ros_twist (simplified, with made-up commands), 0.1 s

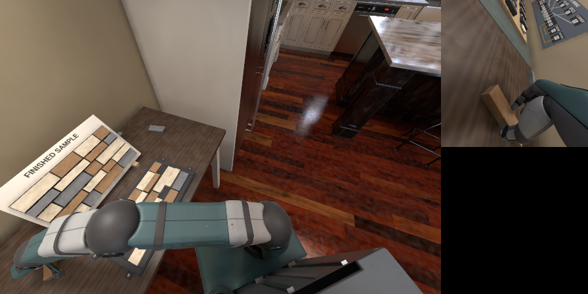R 256 734 848, 39 9 -92, -23 97 0, 22, tips 15 21 124, 16 73 126, 6 43 75. Base. Camera 10 149 1573, 57 -20 -80, -33 -94 0

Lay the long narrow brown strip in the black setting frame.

twist: {linear: {x: 0.001, y: 0.003, z: -0.003}, angular: {x: 0.00, y: 0.00, z: 0.00}}
gripper: {position: 0.017}
thumb: {thumb_x: 0.001, thumb_y: 0.047, thumb_z: 0.000}
index: {index_x: 0.001, index_y: -0.044, index_z: 0.000}
middle: {middle_x: 0.000, middle_y: 0.000, middle_z: 0.000}
cmd_vel: {linear: {x: 0.000, y: 0.000}, angular: {z: 0.00}}
